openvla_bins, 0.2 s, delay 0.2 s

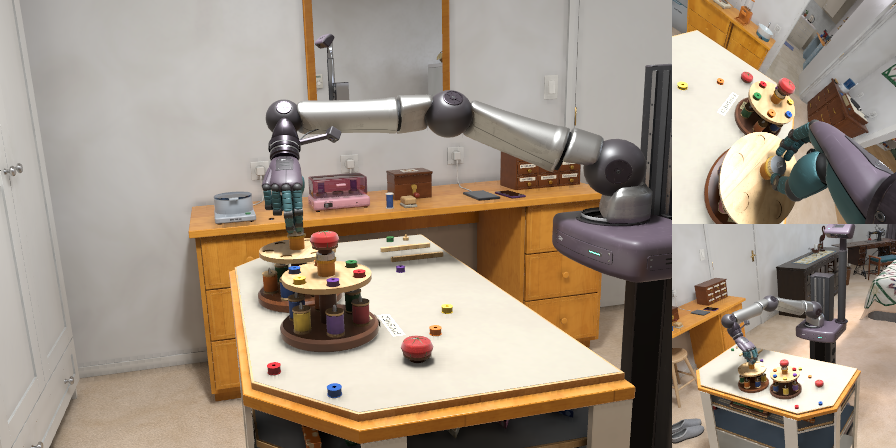R -80 2 1187, 6 98 18, 1 18 -98, 25, tips 15 26 125, 23 66 125, 6 66 125, -10 40 65, -22 39 59. Base. Camera 432, -5 -97 -23

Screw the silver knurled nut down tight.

128 128 128 130 169 137 20 128 128 128 128 128 128 128 127 128 128 128 126 128 129 127 128 128 128
